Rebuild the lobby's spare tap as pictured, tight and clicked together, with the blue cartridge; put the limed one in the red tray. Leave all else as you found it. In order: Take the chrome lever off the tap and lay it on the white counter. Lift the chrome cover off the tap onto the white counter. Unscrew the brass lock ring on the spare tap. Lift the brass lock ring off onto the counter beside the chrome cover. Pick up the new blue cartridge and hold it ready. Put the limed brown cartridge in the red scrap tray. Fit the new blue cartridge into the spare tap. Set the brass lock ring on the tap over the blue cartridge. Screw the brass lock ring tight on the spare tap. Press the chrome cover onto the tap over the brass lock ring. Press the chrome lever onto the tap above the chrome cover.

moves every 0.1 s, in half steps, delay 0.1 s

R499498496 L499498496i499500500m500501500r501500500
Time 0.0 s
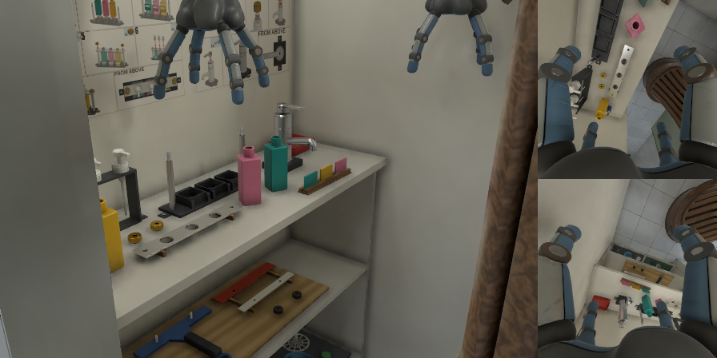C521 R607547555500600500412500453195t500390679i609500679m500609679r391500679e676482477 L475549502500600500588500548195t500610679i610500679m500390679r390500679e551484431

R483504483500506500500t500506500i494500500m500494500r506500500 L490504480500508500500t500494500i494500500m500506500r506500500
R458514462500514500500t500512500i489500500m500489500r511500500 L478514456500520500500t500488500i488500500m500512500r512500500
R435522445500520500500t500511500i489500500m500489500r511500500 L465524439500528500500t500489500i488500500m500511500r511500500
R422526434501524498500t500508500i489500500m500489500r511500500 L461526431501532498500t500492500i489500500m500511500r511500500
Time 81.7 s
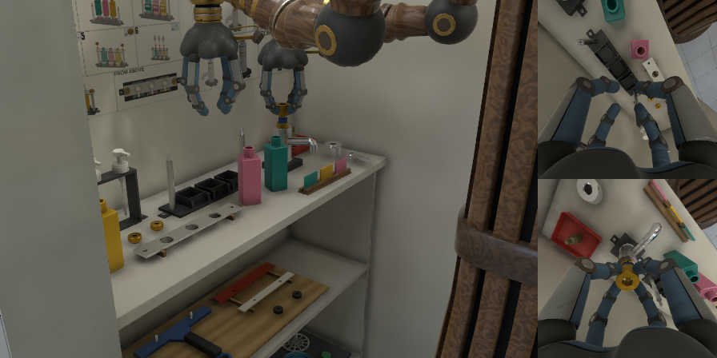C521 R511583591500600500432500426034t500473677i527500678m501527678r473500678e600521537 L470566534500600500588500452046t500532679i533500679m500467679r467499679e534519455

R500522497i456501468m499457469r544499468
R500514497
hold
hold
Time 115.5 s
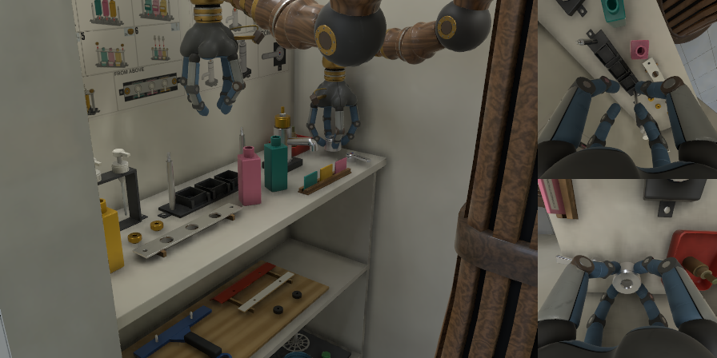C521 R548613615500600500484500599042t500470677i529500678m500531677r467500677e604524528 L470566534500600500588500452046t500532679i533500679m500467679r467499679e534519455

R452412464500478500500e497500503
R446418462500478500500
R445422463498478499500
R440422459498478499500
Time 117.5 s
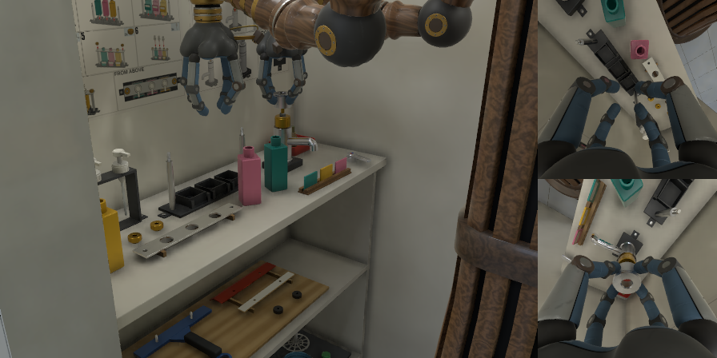C521 R510576591500600500439500579042t500470677i529500678m500531677r467500677e595522532 L470566534500600500588500452046t500532679i533500679m500467679r467499679e534519455

R501540498
R500536497
R500530497
R500522497
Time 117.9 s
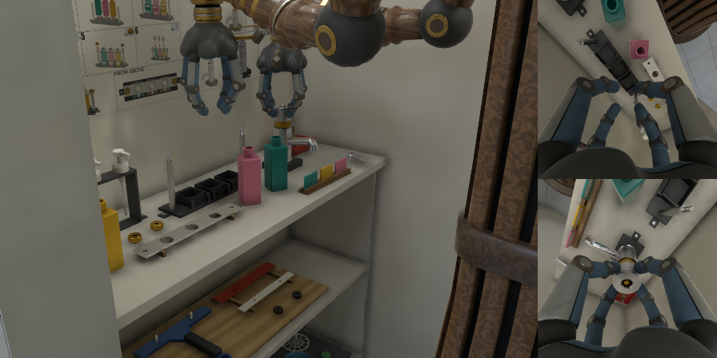C521 R510585591500600500439501579042t500470677i529500678m500531677r467500677e595522531 L470566534500600500588500452046t500532679i533500679m500467679r467499679e534519455

R500516497
R500514497
R501518498i457501471
R500518500
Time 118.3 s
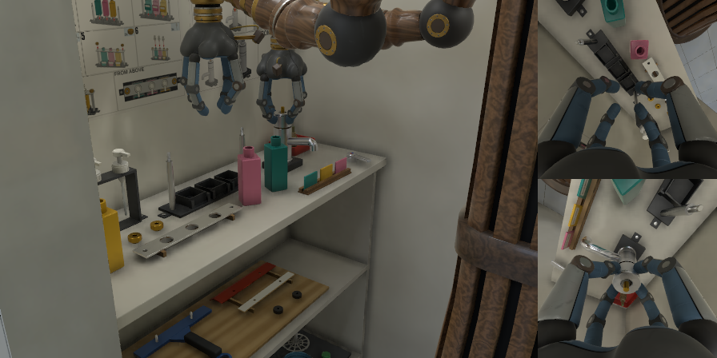C521 R510589591500600500439500579042t500470677i529500678m500531677r468500677e595522531 L470566534500600500588500452046t500532679i533500679m500467679r467499679e534519455

R501524498i456500470m500458472
R500528500
hold
R500528500
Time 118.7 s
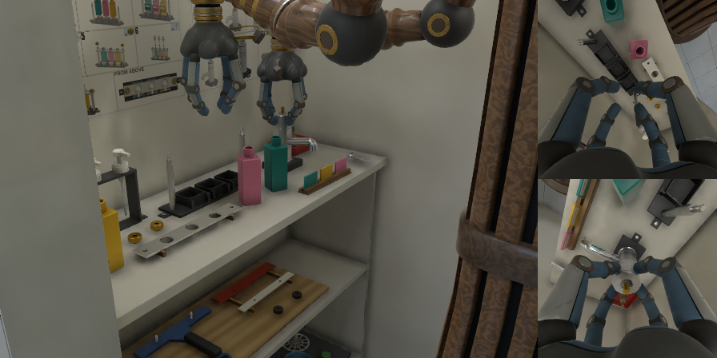C521 R510589591500600500439500579041t500470677i529499677m500531677r468500677e595522531 L470566534500600500588500452046t500532679i533500679m500467679r467499679e534519455

hold
R501528498
hold
hold
R501518498
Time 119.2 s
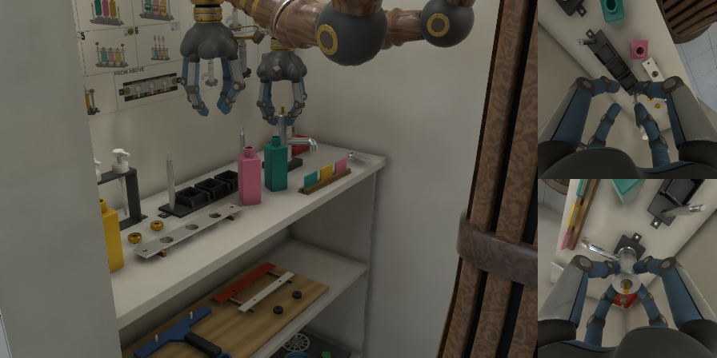C521 R510589591500600500439500579041t500469677i529499677m500530676r468499677e595522532 L470566534500600500588500452046t500532679i533500679m500467679r467499679e534519455

R501510498
R501500498
R501494498
R501492498
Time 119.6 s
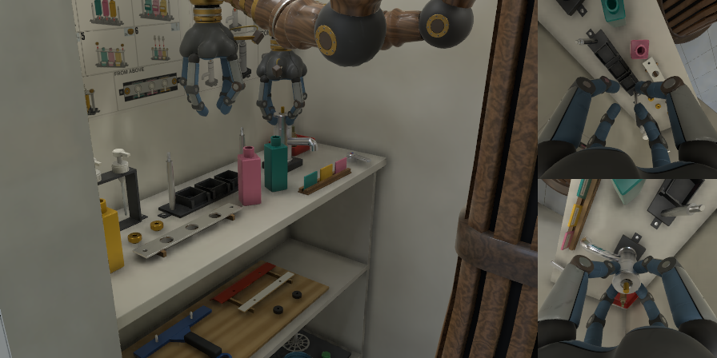C521 R510589591501600499439501579042t500469677i529499678m500531677r468499677e595522531 L470567534500600500588500452046t500532679i533500679m500467679r467499679e534519455

hold
hold
R498496499t500516492i475500487m500477488r524500488
R498498499t500499500i499500500m500499500r501500500
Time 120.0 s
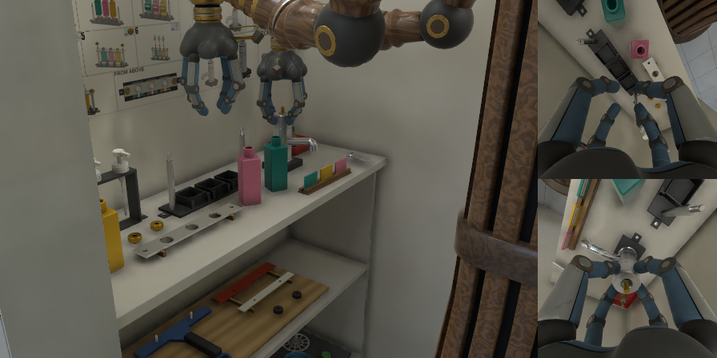C521 R510589591500600500439501579042t500469677i529499678m500531677r468499677e595522531 L470566534500600500588500452046t500532679i533500679m500467679r467499679e534519455

Ri501500500m500501500r499500500
R501500498t500499500i501500500m500501500r499500500
Rt500499499i501500499m500501499r499500499
Rt500498499i502500499m500502499r498500499
R500498497m500503500
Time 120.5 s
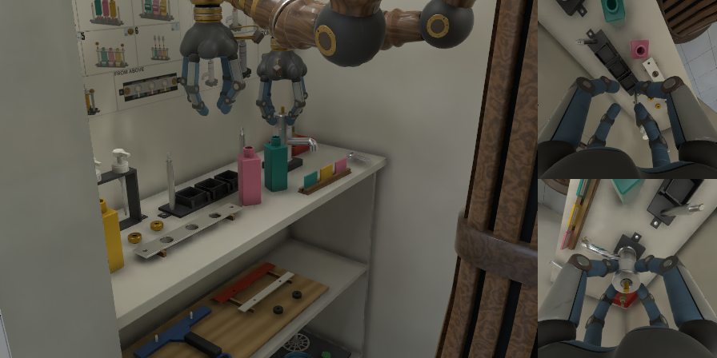C521 R510589591500600500439500579048t500466678i532499678m500533677r465499677e595522531 L470566534500600500588500452046t500532679i533500679m500467679r467499679e534519455

R500490497t500499500m500502500
R501468496500502500500t500499501i504501501m500501501r500501501
R505448497500506500500t500498501i505501501m500502501r499501501
R520440501500514500500t500498501m500502501r499501501
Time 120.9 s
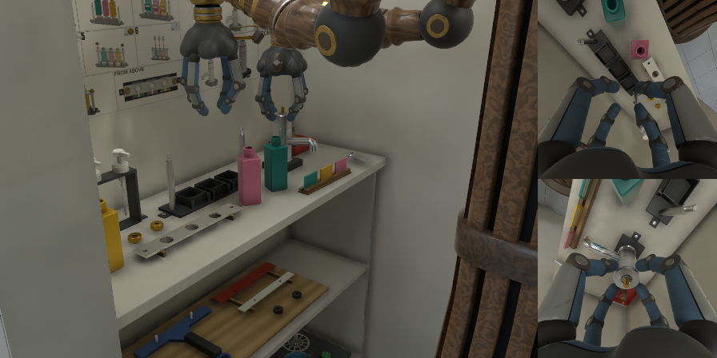C521 R510584591500600500440500580052t500464678i535499678m500536677r463500678e595522531 L470566534500600500588500452046t500532679i533500679m500467679r467499679e534519455

R539444507500522500500t500498501m500502501r499500501
R566470515500526500500m500502501r499500501
R587502519498530499500i501500500
R597528522500532497500r499500500
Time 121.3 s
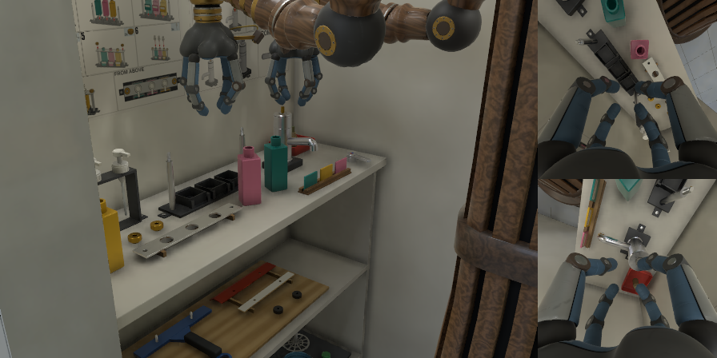C521 R521576594499600500454500589056t500462679i538500679m500538679r462500679e599524528 L470566534500600500588500452046t500532679i533500679m500467679r467499679e534519455

R594542519501532498500
R589552518501532498500
R587558519501534498500
R582564518501534498500
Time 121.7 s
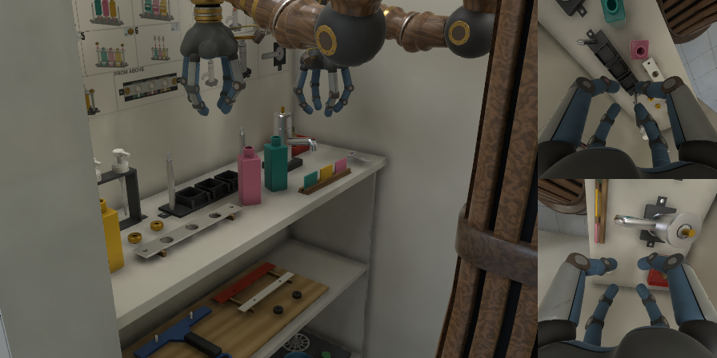C521 R541586599500600500477500597057t500462679i539500679m500538679r461500679e605526518 L470566534500600500588500452046t500532679i533500679m500467679r467499679e534519455

R576570515501532498500
R568576513501532498500
R559578511500530500500
R537572506502522501500
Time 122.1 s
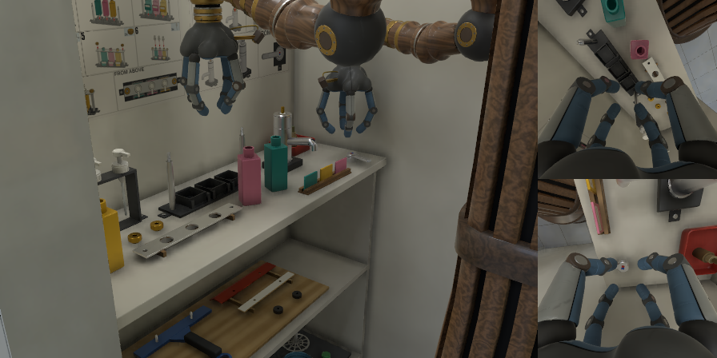C521 R557602602500600499502501600057t500462679i539500679m500538679r461500679e609526513 L470566534500600500588500452046t500532679i533500679m500467679r467499679e534519455

R517560501503514500500
R504534498501508498500
R500508497
R500498497
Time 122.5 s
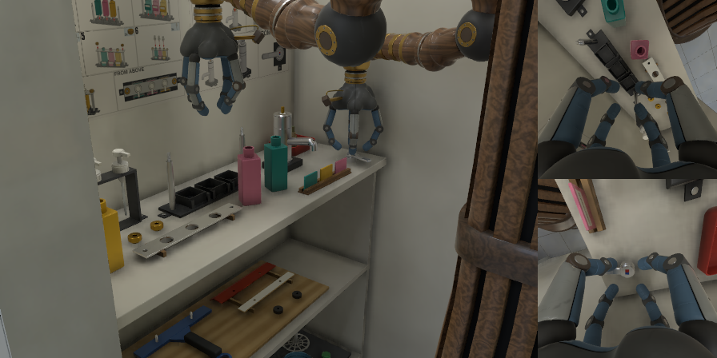C521 R561613603500600499512501599057t500462679i539500679m500538679r461500679e609527513 L470566534500600500588500452046t500532679i533500679m500467679r467499679e534519455

hold
Rt500503500i498500500m500498500r502500500
R501508496t500505500i496500500m500495500r504500500
R500520494502502501500t500505500i496500500r504500500
R500526494502504501500t500505500i495500500m500495500r505500500
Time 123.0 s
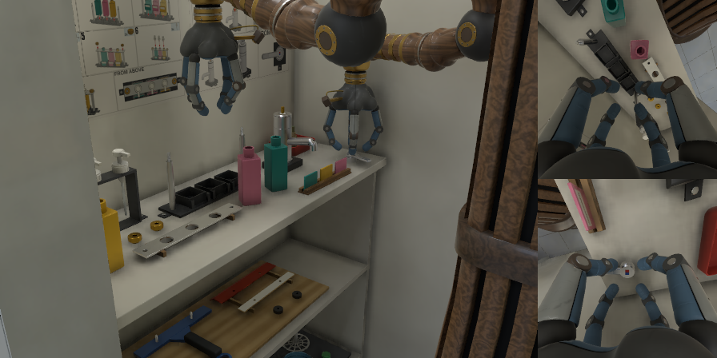C521 R561614603500600499512501599052t500465679i537500679m500536679r463500679e609527512 L470566534500600500588500452046t500532679i533500679m500467679r467499679e534519455

R501524496t500505500i495500500m500495500r505500500
R500516497t500505500i495500500m500495500r505500500
R500510497t500505500i495500500m500495500r505500500
Rt500505500i495500500m500495500r505500500
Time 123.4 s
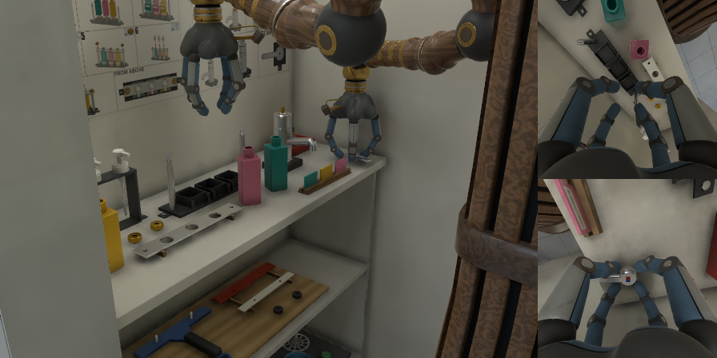C521 R561619603500600500514500599041t500470679i532500679m500531679r468500679e609526513 L470566534500600500588500452046t500532679i533500679m500467679r467499679e534519455

Rt500505500i495500500m500495500r505500500
Rt500505500i495500500m500495500r505500500
Rt500505500i495500500m500494500r505500500
Rt500500499i495500500m500499500r505500500
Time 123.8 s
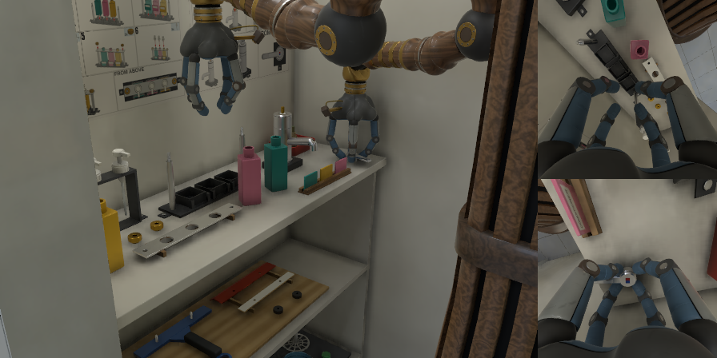C521 R561620603500600500514500599029t500477679i526500679m500525679r474500679e609526513 L470566534500600500588500452046t500532679i533500679m500467679r467499679e534519455

Rt500502499i499500499m500497498r502500499
Rt500515493i482500490m500479489r518500490
Rt500527484i466500477m500464476r534500477
R500494497t500534477i456500467m500454465r544500466
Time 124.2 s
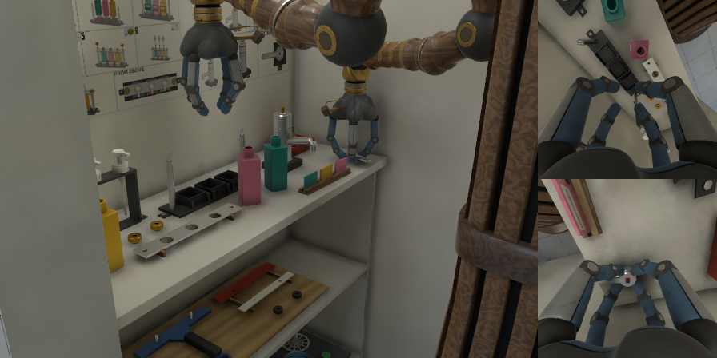C521 R561620603500600500514500599026t500478679i523500678m500524679r477500679e609526513 L470566534500600500588500452046t500532679i533500679m500467679r467499679e534519455

R495472496500498500500i458500467
R488446495500496500500t500532478i458500468
R471424491500492500500r542499468
R452412485500490500500
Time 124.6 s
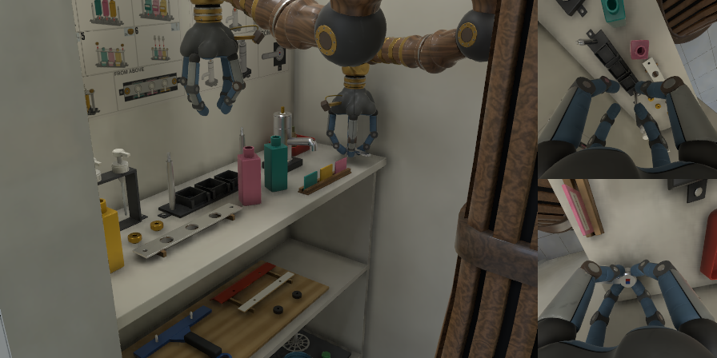C521 R560614603500600500512500599023t500480678i521500678m500523679r478501678e609527512 L470566534500600500588500452046t500532679i533500679m500467679r467499679e534519455

R438412484498490499500
R432416481498488499500
R427420480500488500500
R423424479500490500500
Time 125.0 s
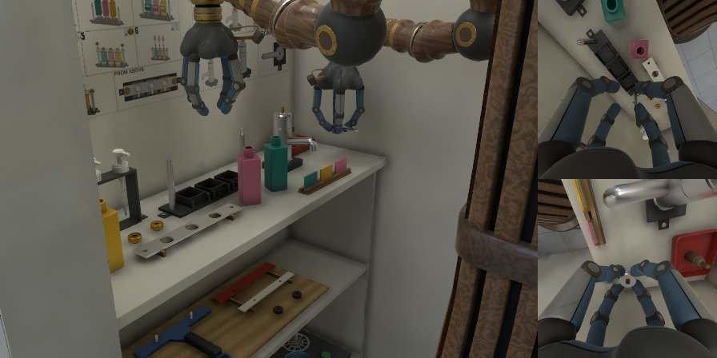C521 R547596600500600500504500600023t500480678i521500678m500523679r478501678e607526514 L470566534500600500588500452046t500532679i533500679m500467679r467499679e534519455

R422426481498490499500
R419430478498488499500e475490555
R416434478500488500500
R419442478499490502500
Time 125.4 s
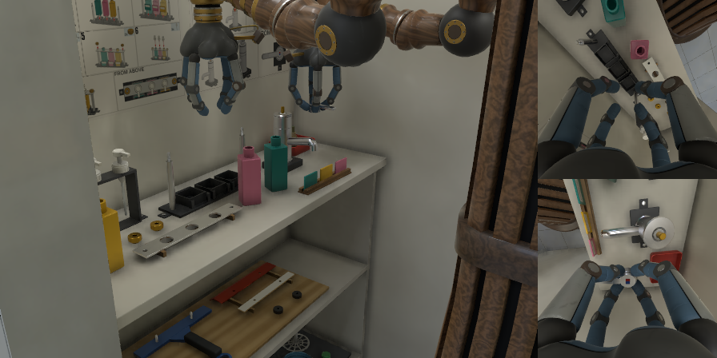C521 R530580596501600500496500600023t500480678i521500678m500523679r478501678e603525522 L470566534500600500588500452046t500532679i533500679m500467679r467499679e534519455

R422458478499490502500
R432480481499492502500
R455506488500494500500
R480524493
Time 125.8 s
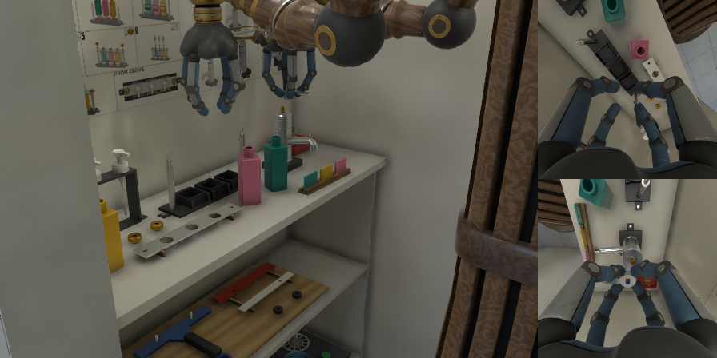C521 R513571592501600500489500599023t500480678i521500678m500523679r478501678e596522532 L470566534500600500588500452046t500532679i533500679m500467679r467499679e534519455

R495518496
R501504496
hold
hold
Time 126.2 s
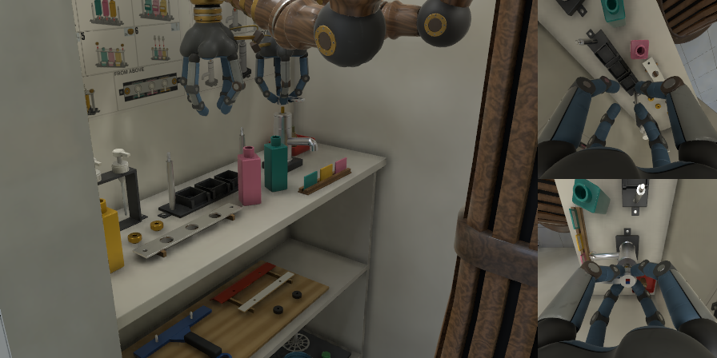C521 R510575591501600500487500599023t500480678i521500678m500523679r478501678e595522532 L470566534500600500588500452046t500532679i533500679m500467679r467499679e534519455

R500510497499498502500
R498520496499496502500
R501520496
R500516497
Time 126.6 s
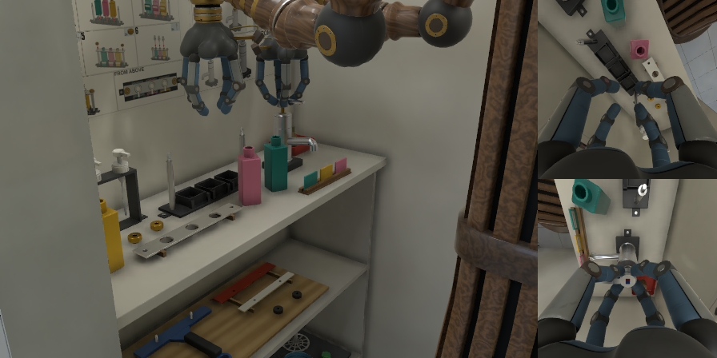C521 R510577591500600499486501599023t500480678i521500678m500523679r478500678e595522532 L470566534500600500588500452046t500532679i533500679m500467679r467499679e534519455

R500516497
R500514497
R500514497
R500520497
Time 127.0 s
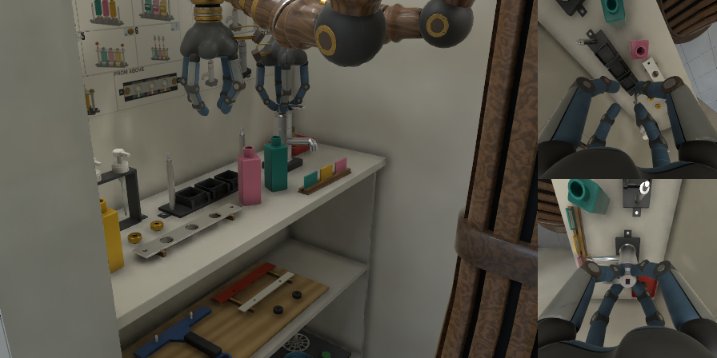C521 R510580591500600499486501599023t500480678i521500678m500523678r478500678e595522531 L470566534500600500588500452046t500532679i533500679m500467679r467499679e534519455

R500526497
R500528497
R500528497
hold
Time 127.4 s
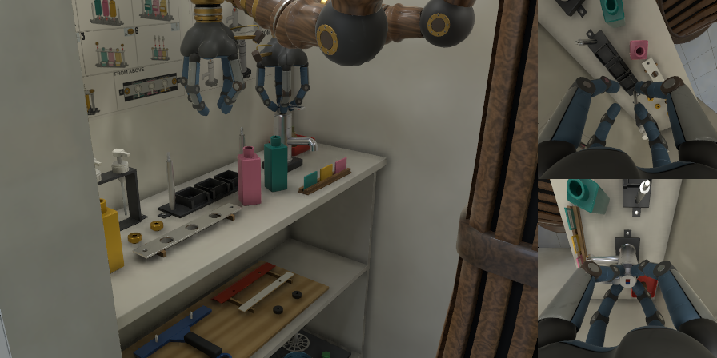C521 R511581591500600500486500599023t500480678i521500677m500523678r478500677e595522532 L470566534500600500588500452046t500532679i533500679m500467679r467499679e534519455

R500528497
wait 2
R500520497
R500510497
R500500497
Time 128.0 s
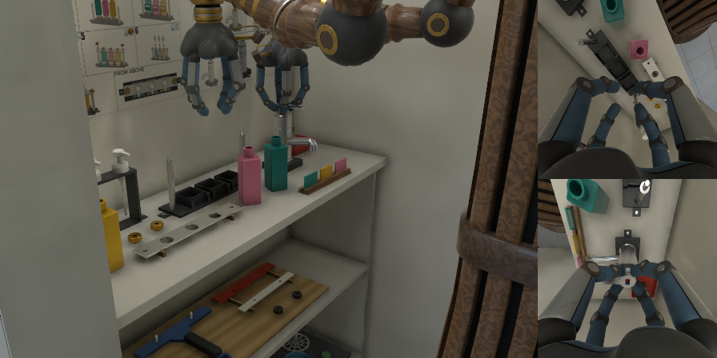C521 R510581591500600500486500599023t500480678i521500677m499523678r478500678e595522532 L470566534500600500588500452046t500532679i533500679m500467679r467499679e534519455

R500494497
R500492497
hold
hold
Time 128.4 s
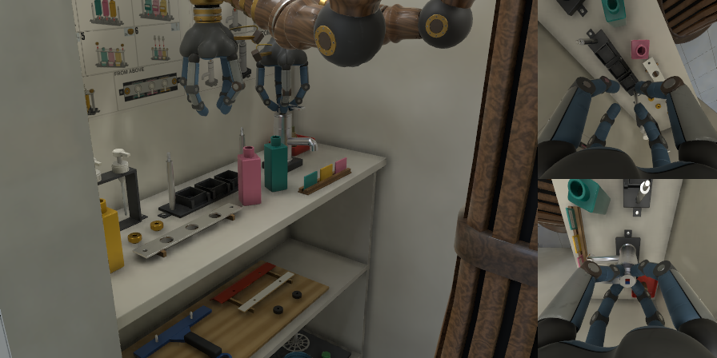C521 R510580591500600499486501599023t500480678i521500677m500523678r478500678e595522531 L470567534500600500588500452046t500532679i533500679m500467679r467499679e534519455

hold
R500496497t500525484i467500477m500464476r534500477
R498498496t500509496i488500494m500487494r513500494
R498500496t500499500i501500500m500501500r499500500
Rt500499500
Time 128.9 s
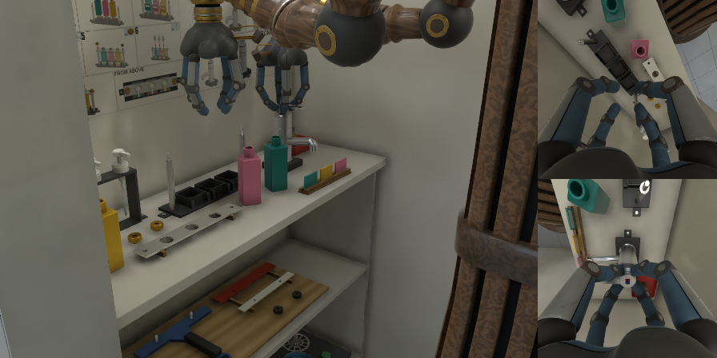C521 R510580591500600499486501599024t500479679i521500678m499523679r477500678e595522531 L470566534500600500588500452046t500532679i533500679m500467679r467499679e534519455

Rt500499499i501500499m500501499r499500499
R500500497t500498499i502500499m500501499r499500499
R500498497t500493500i506500500m500505500r495500500
R500492497t500487500i512500501m501512500r488499500
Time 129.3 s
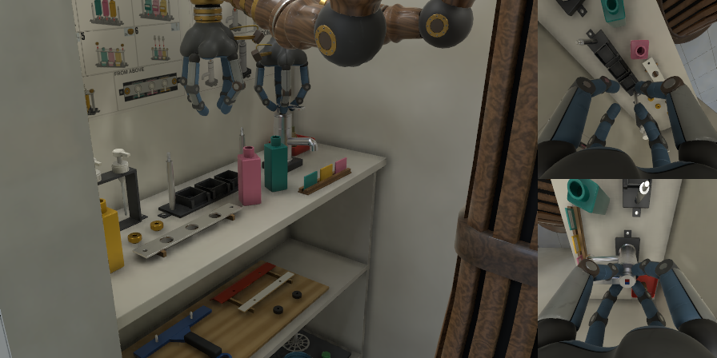C521 R510580591500600499486501599031t500476678i524500677m499526678r474500678e595522531 L470566534500600500588500452046t500532679i533500679m500467679r467499679e534519455

R503476497t500484500i516500501m501516500r483499500
R506458500t500484500i518500501m501517500r482500500
R515450510501500498500t500484500i519500501m500517501r482500501
R529452525i512500501m500511501r489500501
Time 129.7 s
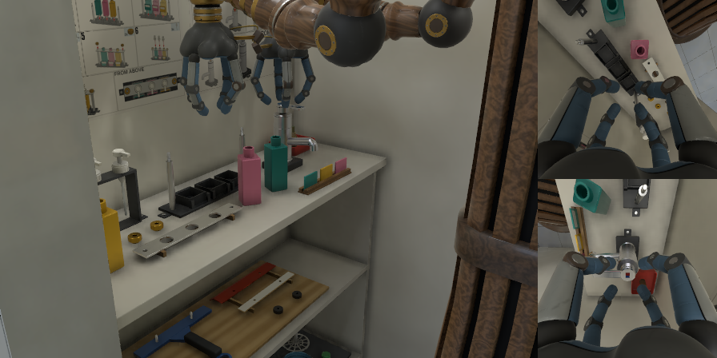C521 R511574591500600500486500599068t500456679i543500678m500544678r456500678e595522532 L470566534500600500588500452046t500532679i533500679m500467679r467499679e534519455

R546468542
R560484553t500498500i502500500m500502500r499500500
R566500559
R566508559
